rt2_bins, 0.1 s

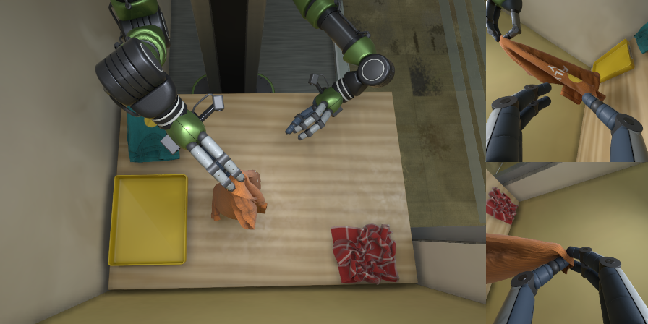R 571 12 560, 70 67 -24, 24 9 97, 0, tips 0 -5 141, 12 8 145, -12 9 145. L 410 172 343, 64 -76 -10, -39 -21 -89, 46, tips 0 32 145, 12 -32 146, -12 -32 146. Base. Camera 662 23 1093, -22 2 -97, 2 100 1

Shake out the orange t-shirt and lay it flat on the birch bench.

0 129 127 126 128 127 134 255 128 128 128 128 128 128 128 128 128 131 126 131 123 132 130 164 128 128 128 128 128 128 128 128 128 128 128 128
